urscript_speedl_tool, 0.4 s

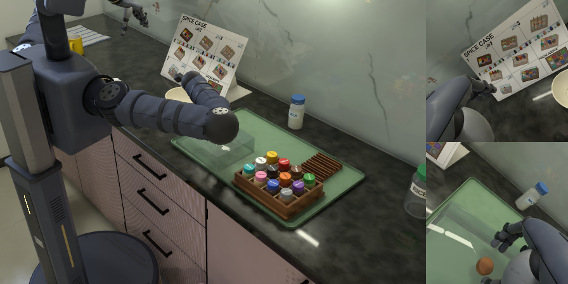R 7 843 1343, 1 100 -1, 76 0 65, 45, tips 15 17 124, 24 77 125, 6 77 125, -10 40 66, -21 39 60. L -302 626 1674, 0 100 0, -64 0 -77, 96, tips 15 12 123, 21 -106 124, 4 -106 125, -13 -107 122, -28 -104 102. Base. Camera 960, 0 57 82, 100 0 0

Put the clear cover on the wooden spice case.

speedl(in_tool([0.004, 0.000, 0.001, 0.00, 0.00, 0.00]), a=5) # right
rq_move(134) # right
set_thumb([0.000, 0.000, 0.000]) # right
set_index([0.000, 0.000, 0.000]) # right
set_middle([0.000, 0.000, 0.000]) # right
set_ring([0.000, 0.000, 0.000]) # right
set_little([0.000, 0.000, 0.000]) # right
speedl(in_tool([0.000, 0.000, 0.000, 0.00, 0.00, 0.00]), a=5) # left
rq_move(0) # left
set_thumb([0.000, 0.000, 0.000]) # left
set_index([0.000, 0.000, 0.000]) # left
set_middle([0.000, 0.000, 0.000]) # left
set_ring([0.000, 0.000, 0.000]) # left
set_little([0.000, 0.000, 0.000]) # left
set_base([0.000, 0.000, 0.000])
